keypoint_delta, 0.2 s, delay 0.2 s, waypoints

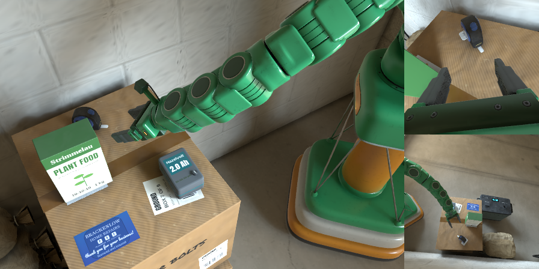R -194 750 618, -75 60 29, 37 1 93, 77. Camera 1608, 0 79 62, 100 0 0

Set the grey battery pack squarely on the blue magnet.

R544499415497502554567502546
